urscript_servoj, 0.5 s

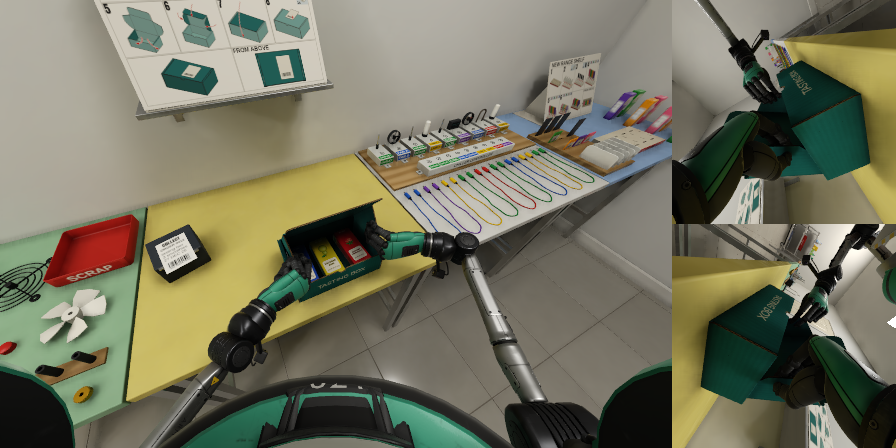R joints 4 13 -1 88 97 -75 -170, 473 -92 967, 77 61 -17, -61 79 4, 0, tips 15 32 124, 21 46 124, 4 46 125, -13 48 122, -28 50 109. L joints -32 22 -19 123 -141 1 67, 384 105 970, 97 16 -16, -17 98 -5, 0, tips 15 -42 121, 23 -56 125, 6 -55 123, -10 -43 55, -22 -42 51. Torso joints 391. Base. Head 0 48. Camera 84 0 1447, 66 0 -75, 0 -100 0
servoj([0.0755, 0.2355, -0.0218, 1.5297, 1.6863, -1.3109, -2.9639]) # right
rq_move(255) # right
set_thumb([0.015, 0.032, 0.124]) # right
set_index([0.021, 0.046, 0.124]) # right
set_middle([0.004, 0.046, 0.125]) # right
set_ring([-0.013, 0.048, 0.122]) # right
set_little([-0.028, 0.050, 0.109]) # right
servoj([-0.5549, 0.3898, -0.3284, 2.1481, -2.4647, 0.0134, 1.1669]) # left
rq_move(255) # left
set_thumb([0.015, -0.042, 0.121]) # left
set_index([0.023, -0.056, 0.125]) # left
set_middle([0.006, -0.055, 0.123]) # left
set_ring([-0.010, -0.043, 0.055]) # left
set_little([-0.022, -0.042, 0.051]) # left
set_torso([0.391])
set_base([0.000, 0.000, 0.0000])
set_head([-0.0011, 0.8390])

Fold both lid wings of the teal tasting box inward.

servoj([0.0814, 0.2359, -0.0242, 1.5232, 1.6857, -1.3126, -2.9594]) # right
rq_move(224) # right
set_thumb([0.014, 0.025, 0.124]) # right
set_index([0.021, 0.055, 0.126]) # right
set_middle([0.004, 0.055, 0.125]) # right
set_ring([-0.013, 0.056, 0.122]) # right
set_little([-0.026, 0.056, 0.108]) # right
servoj([-0.5488, 0.3890, -0.3269, 2.1432, -2.4626, 0.0204, 1.1693]) # left
set_thumb([0.019, -0.051, 0.117]) # left
set_index([0.022, -0.049, 0.122]) # left
set_middle([0.005, -0.050, 0.121]) # left
set_ring([-0.011, -0.044, 0.055]) # left
set_base([0.000, 0.000, 0.0001])
